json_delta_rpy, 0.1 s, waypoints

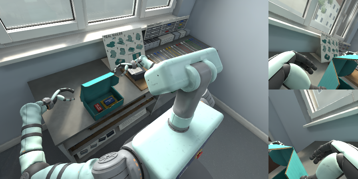R 595 -151 897, -36 86 -36, 91 41 6, 39, tips 13 14 104, 18 65 105, 3 65 105. L 582 185 897, -30 -88 -36, -94 35 -6, 40, tips 12 -13 105, 18 -65 106, 4 -66 105. Base. Camera 44 280 1537, 44 -50 -75, -63 -76 14

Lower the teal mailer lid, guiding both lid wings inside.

{"right": {"position": {"x": -1.9, "y": 38.8, "z": -0.3}, "rotation": {"roll": -0.1, "pitch": 0.1, "yaw": -0.1}, "grip": 0.49, "thumb": {"thumb_x": 0.1, "thumb_y": 0.2, "thumb_z": 0.1}, "index": {"index_x": 0.0, "index_y": 0.8, "index_z": 0.1}, "middle": {"middle_x": 0.0, "middle_y": -0.3, "middle_z": 0.1}}, "left": {"position": {"x": 1.2, "y": -38.5, "z": -0.2}, "grip": 0.49, "thumb": {"thumb_x": 0.1, "thumb_y": -0.4, "thumb_z": 0.0}, "index": {"index_x": -0.2, "index_y": -0.2, "index_z": 0.0}, "middle": {"middle_x": -0.4, "middle_y": -0.2, "middle_z": 0.0}}, "base": {"forward": 0.0, "left": 0.1, "turn_left": 0.0}}
